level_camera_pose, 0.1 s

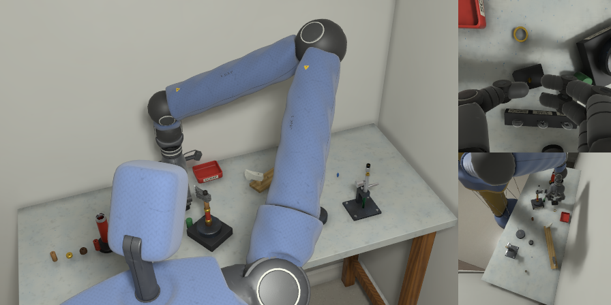R -216 1165 1199, 0 100 -1, 31 -1 -95, 16, tips 0 -20 159, 15 18 160, -15 18 160. Base. Camera 1211, -4 64 77, 100 5 0
R446791550500600499531499405016t500500500i500500500m500500500 B500500500

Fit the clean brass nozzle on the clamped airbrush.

R444795551500600500548500412016
